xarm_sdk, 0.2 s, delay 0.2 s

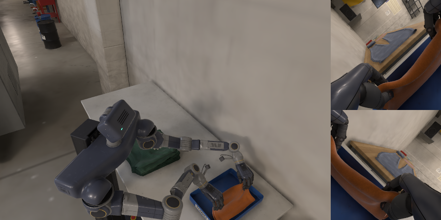R 541 147 89, 32 -11 -94, 89 -31 34, 2, tips 13 40 123, 26 55 125, 4 58 126, -13 51 122, -27 51 109. L 656 318 88, 23 -25 -94, -62 71 -34, 1, tips 19 -39 124, 20 -57 127, 5 -52 125, -13 -47 121, -27 -49 109. Base. Camera 544 -591 1231, -32 75 -59, 92 39 -1
right.set_servo_cartesian([540.6, 147.0, 88.8, 160.3, 0.0, 70.9])
right.set_gripper_position(14)
right.move_thumb(13.4, 39.9, 123.3)
right.move_index(26.5, 54.7, 125.3)
right.move_middle(3.9, 58.1, 126.0)
right.move_ring(-12.8, 50.6, 121.8)
right.move_little(-27.2, 51.4, 109.0)
left.set_servo_cartesian([655.9, 317.8, 88.4, -160.2, 0.2, -138.7])
left.set_gripper_position(7)
left.move_thumb(19.2, -38.9, 124.0)
left.move_index(20.1, -57.0, 127.0)
left.move_middle(5.1, -52.4, 125.4)
left.move_ring(-12.8, -47.5, 121.3)
left.move_little(-27.3, -48.5, 109.1)
base.move(0.0, 0.0, 0.0)

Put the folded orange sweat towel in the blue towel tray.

right.set_servo_cartesian([523.1, 158.4, 68.0, 158.6, 0.1, 70.9])
right.set_gripper_position(0)
right.move_thumb(19.4, 71.2, 107.1)
right.move_index(19.9, 37.3, 117.2)
right.move_middle(4.4, 46.4, 120.3)
right.move_ring(-12.6, 50.2, 121.2)
right.move_little(-27.1, 51.4, 109.0)
left.set_servo_cartesian([639.2, 329.6, 68.0, -158.5, 0.1, -138.7])
left.set_gripper_position(0)
left.move_thumb(19.3, -71.9, 106.6)
left.move_index(19.5, -31.5, 115.7)
left.move_middle(5.1, -41.7, 119.7)
left.move_ring(-12.8, -47.2, 121.2)
left.move_little(-27.2, -48.5, 109.1)
